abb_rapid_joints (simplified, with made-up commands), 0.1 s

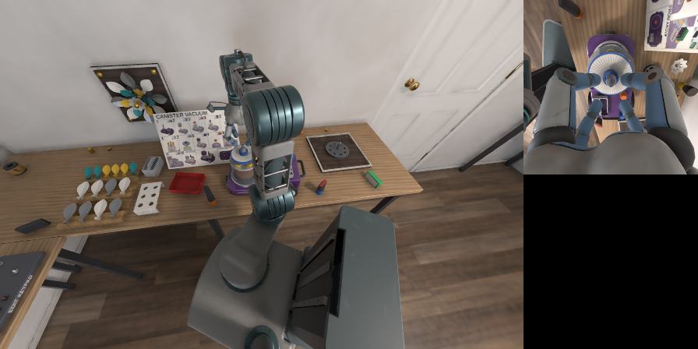R joints 98 -49 -3 104 0 79 64, 242 -397 307, 0 0 -100, -39 -92 0, 53, tips 0 -36 157, 36 0 158, 0 36 158, -36 0 157. Torso joints 572. Base. Head -69 52. Camera -33 93 777, 22 -57 -79, -93 -36 0
MoveAbsJ [97.7,-49.0,-3.1,104.1,0.0,79.1,64.2], v10, fine, tool0;
g_MoveTo 52.8;
Set_thumb [0.0,-35.6,157.1];
Set_index [35.8,0.0,157.6];
Set_middle [0.0,36.2,157.6];
Set_ring [-35.8,0.0,157.3];
Set_torso [572.1];
Set_base [0.0,0.0,0.0];
Set_head [-69.0,52.0];

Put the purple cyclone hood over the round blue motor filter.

g_MoveTo 53.3;
Set_thumb [0.0,-36.5,157.1];
Set_index [36.0,0.0,157.5];
Set_middle [0.0,37.0,157.5];
Set_ring [-36.6,0.0,157.3];
Set_base [0.0,0.0,0.2];
